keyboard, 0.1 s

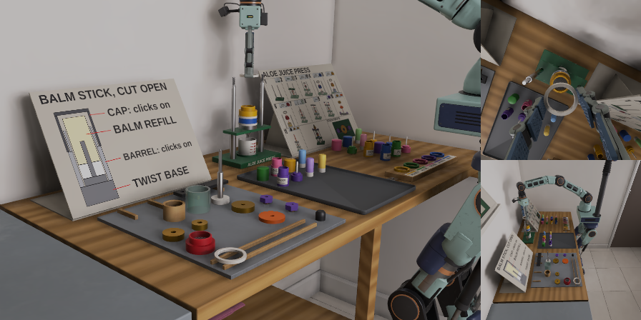R 28 159 1640, 0 100 0, 4 0 100, 56. Base. Camera 441, 0 26 97, 100 -1 0

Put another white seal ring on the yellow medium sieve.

> f18 x9
